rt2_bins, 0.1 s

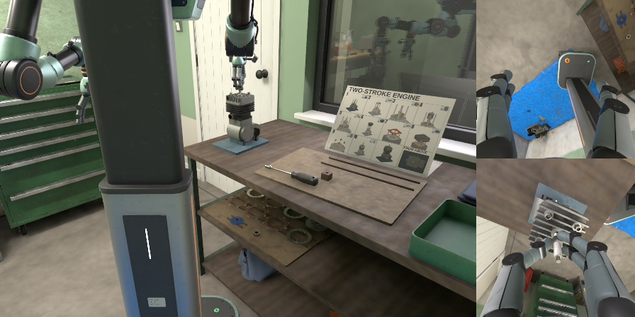R 639 -226 276, 0 0 -100, -94 33 0, 5, tips 0 -12 146, 12 11 147, -12 10 146. L 277 252 240, 0 0 -100, 0 -100 0, 126, tips 0 75 145, 12 -74 147, -12 -74 147. Base. Camera -784 -250 540, 92 3 -40, 2 -100 -2

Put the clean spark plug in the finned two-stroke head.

0 127 128 127 128 128 128 255 128 128 128 128 128 128 128 128 128 128 128 128 128 128 128 0 128 128 128 128 128 128 128 128 128 128 128 128
